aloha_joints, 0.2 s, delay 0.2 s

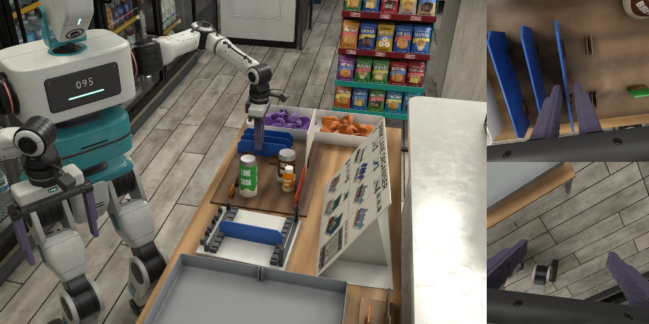R joints 92 41 -74 84 -90 107 -136, 518 -245 238, 0 0 -100, 0 -100 0, 128. L joints 99 118 -111 116 80 -81 37, 220 544 54, -1 0 -100, 61 -80 0, 20. Torso joints 330. Base. Camera 1419 -470 968, -67 52 -53, 62 78 -1
[1.732, 2.051, -1.941, 2.024, 1.404, -1.406, 0.652, 0.15, 1.604, 0.711, -1.293, 1.472, -1.576, 1.870, -2.378, 1.00, 0.330, 0.000, 0.000, 0.000]

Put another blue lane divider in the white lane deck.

[1.732, 2.049, -1.943, 2.022, 1.403, -1.405, 0.652, 0.03, 1.602, 0.712, -1.294, 1.473, -1.576, 1.869, -2.377, 1.00, 0.330, 0.000, 0.000, 0.000]
